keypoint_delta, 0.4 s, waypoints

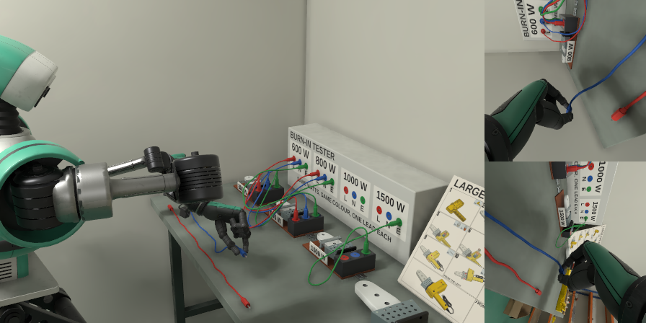R -16 670 1207, 33 65 -69, 92 -5 39, 2, tips 14 34 125, 16 57 126, 7 44 66, -10 41 58, -22 40 53. L -227 669 1693, -27 65 71, -91 6 -40, 2, tips 15 -33 125, 16 -57 126, 6 -44 66, -10 -41 58, -21 -41 53. Base. Camera 1559, -1 34 94, 100 2 0

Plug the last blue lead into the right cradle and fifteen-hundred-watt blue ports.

R500498501504500502496500498t501507498i501494498m500500501r500501501l500500501 L501498499503499501495500497t501493498i501505499m500500502r500500501l500500502 B500500500
